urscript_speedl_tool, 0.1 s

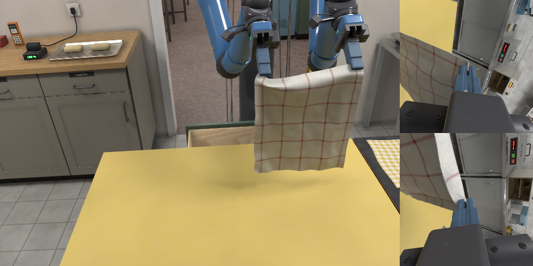R 137 372 845, 0 58 -82, -1 -82 -58, 3. L 363 371 843, 0 58 -81, -1 -81 -58, 2. Base. Camera 1547, -4 54 84, 100 7 0

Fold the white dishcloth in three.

speedl(in_tool([0.031, 0.027, 0.123, 0.07, 0.00, 0.00]), a=5) # right
rq_move(243) # right
speedl(in_tool([0.034, 0.040, 0.107, 0.08, 0.01, -0.01]), a=5) # left
rq_move(255) # left
set_base([0.000, 0.000, 0.00])
